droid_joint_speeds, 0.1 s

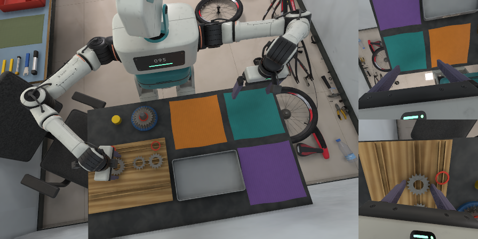R joints 104 47 -103 90 -81 87 -39, 508 -269 25, 0 0 -100, -99 17 0, 84. L joints 139 69 -102 112 -60 115 -133, 329 339 218, 0 0 -100, 0 -100 0, 128. Torso joints 301. Base. Camera 635 23 939, -32 2 -95, 15 99 -3

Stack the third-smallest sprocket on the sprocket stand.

[0.00, 0.00, 0.00, 0.00, 0.00, 0.00, 0.00, 0.49, 0.00, 0.00, 0.00, 0.00, 0.00, 0.00, 0.00, 0.00, 0.000, 0.000, 0.000, 0.00]
